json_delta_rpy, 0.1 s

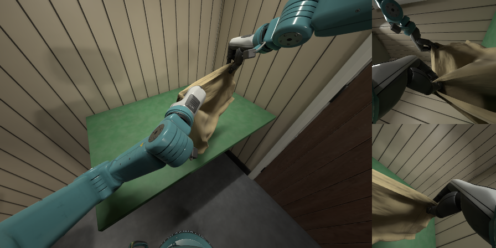R 627 -164 382, 35 4 -94, 87 35 34, 0, tips 16 37 125, 16 52 126, 6 45 62. L 505 -4 330, 85 23 -47, -49 65 -58, 1, tips 19 -36 125, 21 -53 126, 7 -50 126. Base. Head 0 45. Camera 151 1 563, 71 0 -71, 0 -100 0

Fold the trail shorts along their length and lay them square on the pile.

{"right": {"position": {"x": -0.1, "y": 0.2, "z": 0.3}}, "left": {"grip": 0.00}, "base": {"forward": -13.8, "left": -20.7, "turn_left": 1.7}}
